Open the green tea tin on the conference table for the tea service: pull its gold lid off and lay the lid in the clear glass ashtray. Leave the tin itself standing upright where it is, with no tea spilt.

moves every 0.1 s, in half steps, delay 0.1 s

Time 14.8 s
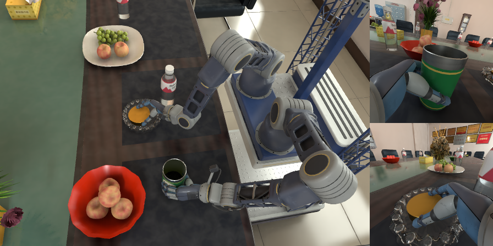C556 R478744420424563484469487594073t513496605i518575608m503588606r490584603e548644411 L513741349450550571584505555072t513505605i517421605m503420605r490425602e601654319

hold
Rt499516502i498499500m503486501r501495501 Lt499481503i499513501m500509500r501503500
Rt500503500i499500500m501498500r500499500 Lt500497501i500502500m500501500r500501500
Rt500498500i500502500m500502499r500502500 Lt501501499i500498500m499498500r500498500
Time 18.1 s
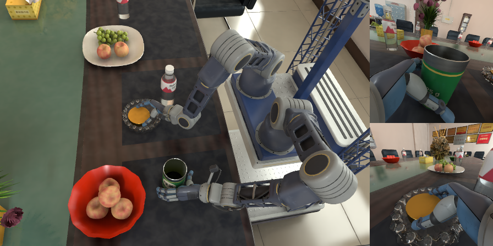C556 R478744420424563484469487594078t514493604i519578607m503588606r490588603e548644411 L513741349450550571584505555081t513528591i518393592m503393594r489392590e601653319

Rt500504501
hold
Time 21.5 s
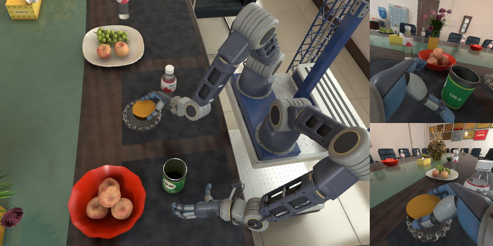C556 R485721412425564483473493596076t514495604i519578607m503588605r490587603e562627420 L527724329450550571583505555081t512528591i518393592m503393594r489392590e615639328

R524474472498502500500 L520470476
R513488486 L511486488
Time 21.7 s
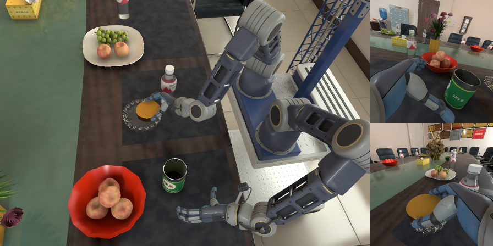C556 R489717408425564483474495596076t514495604i519578607m503589605r490587603e566624422 L529720325451550571584505555081t512528591i518393592m503393594r489392590e616636331

hold
hold
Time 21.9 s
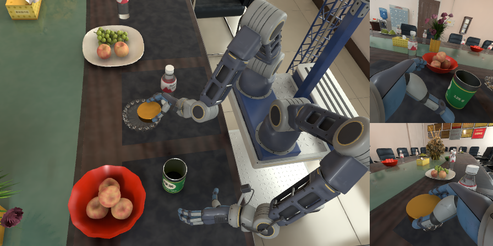C556 R490717407425564484474495596076t514495604i519578607m503589606r490587603e567624422 L530719324451550571584505555081t512528591i518393592m503393594r489392590e616635332

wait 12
Rt499503500m500496500
hold
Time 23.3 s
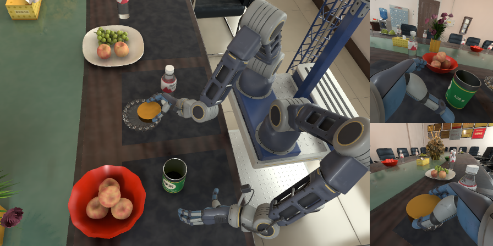C556 R490717407425564484474495596076t514495604i519578607m503589606r490587603e567624422 L530719324450550571584505555081t512528591i518393592m503393594r489392590e616635332

Rt499502500
hold
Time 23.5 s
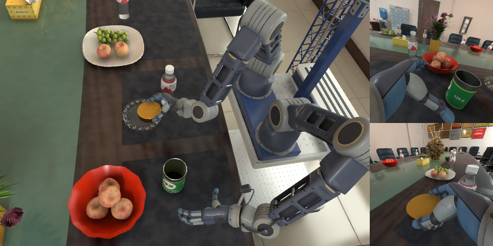C556 R490717407425564484474495596076t514495604i519578607m503589605r490587603e567624422 L530719324450550571584505555081t512528591i518393592m503393594r489392590e616635332

Rm500495501
hold
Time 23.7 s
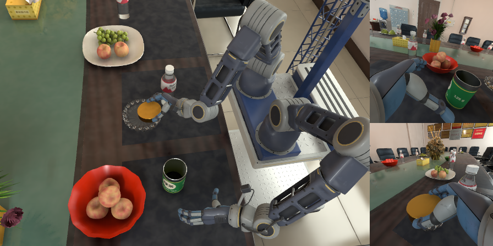C556 R490717407425564484474495596076t514495604i519578607m503589605r490587603e567624422 L530719324450550571584505555081t512528591i518393592m503393594r489392590e616635332

hold
hold
hold
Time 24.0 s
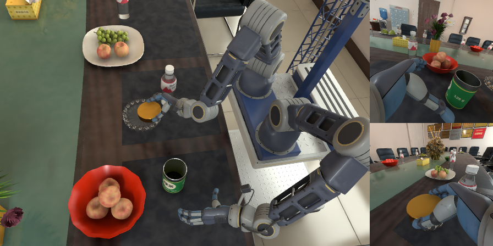C556 R490717407425564484474495596076t514495604i519578607m503589606r490587603e567624422 L530719324450550571584505555081t512528591i518393592m503393594r489392590e616635332

hold
Rm501495501
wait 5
Rm500494500
hold
hold
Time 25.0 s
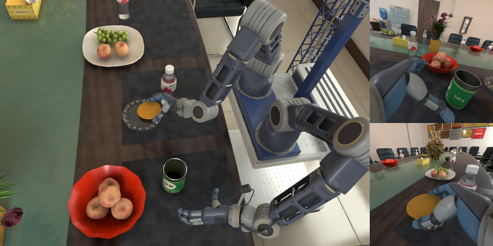C556 R490717407425564484474495596076t514495604i519578607m503589606r490587603e567624422 L530719324450550571584505555081t512528591i518393592m503393594r489392590e616635332

Rm500495501
hold
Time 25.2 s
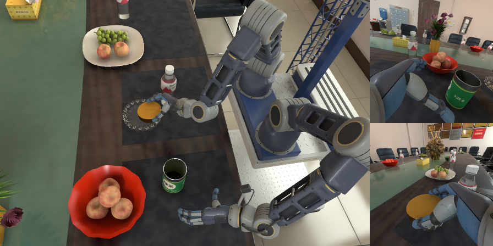C556 R490717407425564484474495596076t514495604i519578607m503588605r490587603e567624422 L530719324450550571584505555081t512528591i518393592m503393594r489392590e616635332

hold
hold
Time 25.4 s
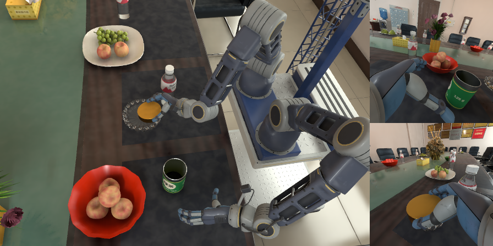C556 R490717407425564484474495596076t514495604i519578607m502589605r490587603e567624422 L530719324450550571584505555081t512528591i518393592m503393594r489392590e616635332

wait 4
Rt500502501m501495501
hold
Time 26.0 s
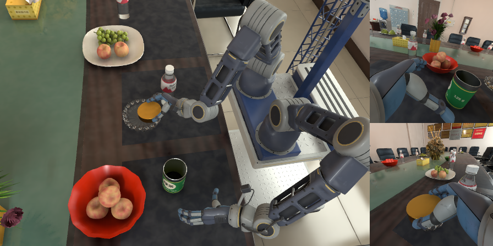C556 R490717407425564484474495596076t514495604i519578607m502589606r490587603e567624422 L530719324450550571584505555081t512528591i518393592m503393594r489392590e616635332

hold
Rt500504500
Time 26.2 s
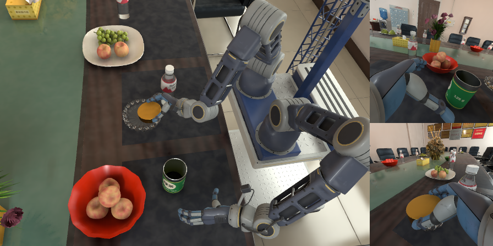C556 R490717407425564484474495596077t514493604i519578607m503588606r490587603e567624422 L530719324450550571584505555081t512528591i518393592m503393594r489392590e616635332

hold
Rm500497500
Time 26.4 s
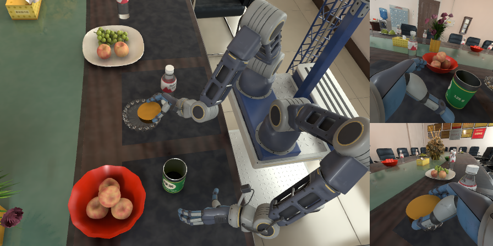C556 R490717407425564484474495596077t514493604i519578607m503587606r490587603e567624422 L530719324450550571584505555081t512528591i518393592m503393594r489392590e616635332

hold
Rt500503501
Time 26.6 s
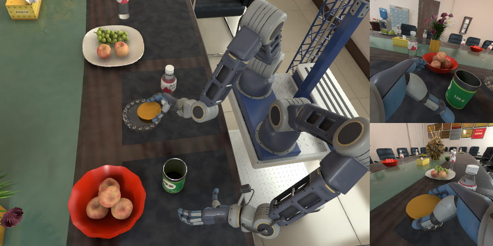C556 R490717407425564484474495596076t514495604i519578607m503588606r490587603e567624422 L530719324450550571584505555081t512528591i518393592m503393594r489392590e616635332

hold
hold
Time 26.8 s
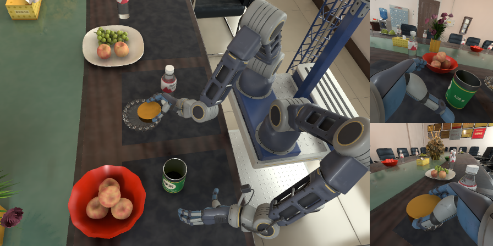C556 R490717407425564484474495596076t514495604i519578607m503589606r490587603e567624422 L530719324450550571584505555081t512528591i518393592m503393594r489392590e616635332

hold
Rt499503500
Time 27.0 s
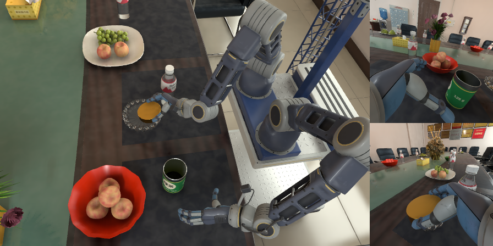C556 R490717407425564484474495596077t514494604i519578607m503588606r490587603e567624422 L530719324450550571584505555081t512528591i518393592m503393594r489392590e616635332

hold
hold
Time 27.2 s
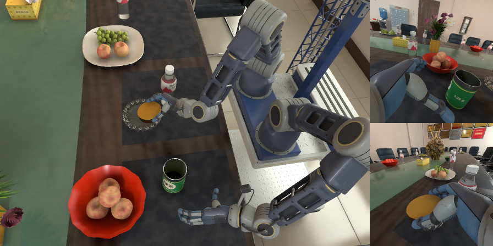C556 R490717407425564484474495596077t514494604i519578607m503588606r490587603e567624422 L530719324450550571584505555081t512528591i518393592m503393594r489392590e616635332

hold
Rm500497501
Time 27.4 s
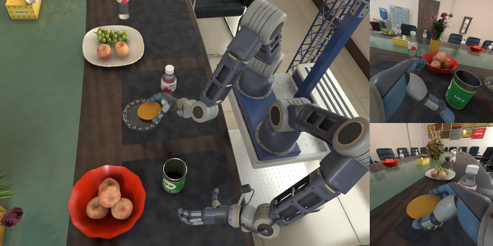C556 R490717407425564484474495596076t514495604i519578607m503588605r490587603e567624422 L530719324450550571584505555081t512528591i518393592m503393594r489392590e616635332

hold
hold
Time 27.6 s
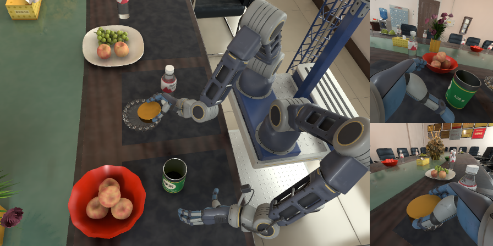C556 R490717407425564484474495596076t514495604i519578607m503589606r490587603e567624422 L530719324450550571584505555081t512528591i518393592m503393594r489392590e616635332

hold
R496498507
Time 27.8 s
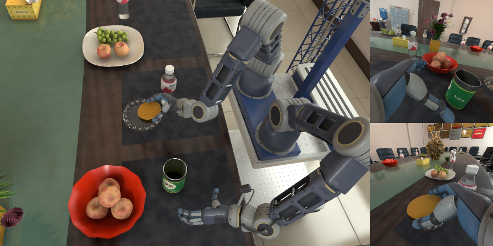C556 R490717407425564484474495596076t514495604i519578607m503589606r490587603e567624422 L530719324450550571584505555081t512528591i518393592m503393594r489392590e616635332

R488500516m500496500
R482502525502498500500
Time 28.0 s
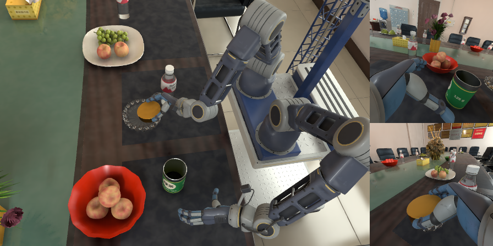C556 R489717408425564484474495596076t514495604i519578607m503589606r490587603e567624422 L530719324450550571584505555081t512528591i518393592m503393594r489392590e616635332

R477506532504496501500
R472516537506494501500
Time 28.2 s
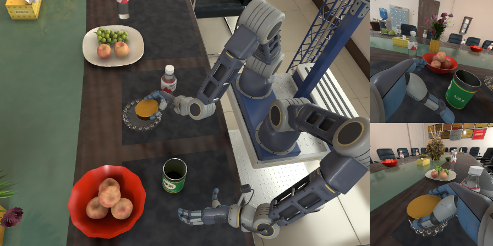C556 R487717411425564483473494596076t514495604i519578607m502589605r490587603e566624422 L530719324450550571584505555081t512528591i518393592m503393594r489392590e616635332

R469526540507494504500t500502501m501496501
R474538535505494503500
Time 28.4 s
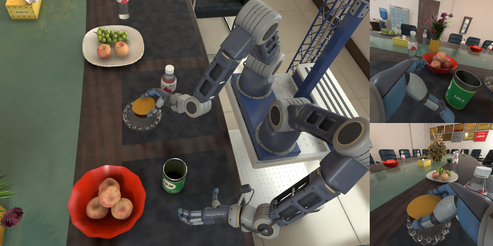C556 R483720415425564483471491595076t514495604i519578607m502589605r490587603e563625423 L530719324450550571584505555081t512528591i518393592m503393594r489392590e616635332

R480548528505496503500
R488554518505496503500t500503500
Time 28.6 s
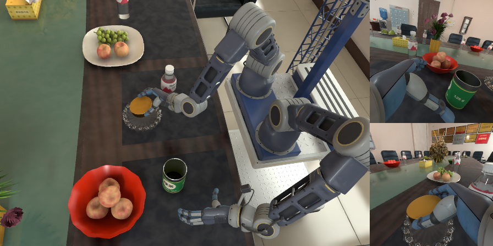C556 R480724418425564483470489595077t514494604i519578607m503588606r490587603e560628421 L530719324450550571584505555081t512528591i518393592m503393594r489392590e616635332

R494558511503496503500
R498552508
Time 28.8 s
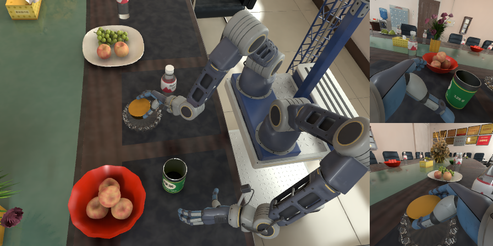C556 R479730420424563483468486594077t514494604i519578607m503588606r490587603e556632418 L530719324450550571584505555081t512528591i518393592m503393594r489392590e616635332

R501542504
R502532500m500496500
